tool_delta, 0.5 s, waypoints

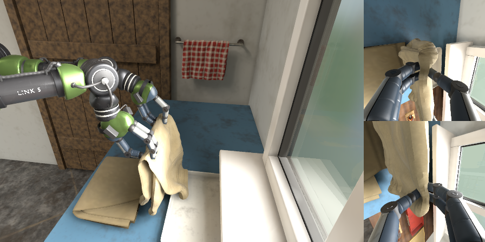R -81 365 478, 70 71 -6, 71 -70 -6, 2, tips 0 -12 145, 12 7 147, -12 6 147. L -64 363 654, 48 87 -4, 84 -48 -27, 2, tips 0 11 143, 12 -8 147, -12 -8 146. Base. Camera 597, 1 48 88, 100 -2 0

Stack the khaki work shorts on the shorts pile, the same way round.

R497297486492501499498t500531481i500475486m500474485 L458305541482504500498t500473484i500525486m500524486 B500500500
